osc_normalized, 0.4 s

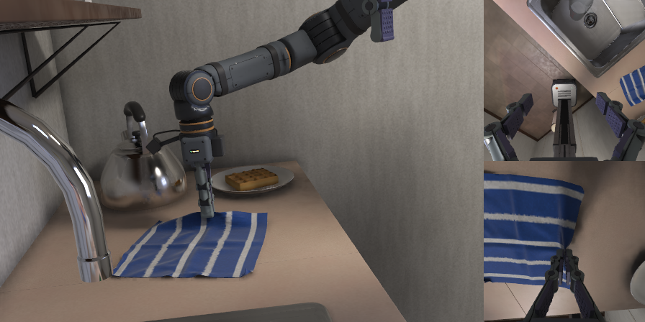R 410 -552 40, 1 4 -100, -84 -53 -3, 2. L 630 -15 358, 0 0 -100, 0 -100 0, 106. Camera 1095 157 394, -72 -64 -26, -65 76 -8

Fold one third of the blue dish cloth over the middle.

[0.227, 0.148, 0.189, -0.133, 0.158, -0.010, 1.00, 0.000, -0.002, -0.001, 0.000, 0.000, 0.000, -1.00]
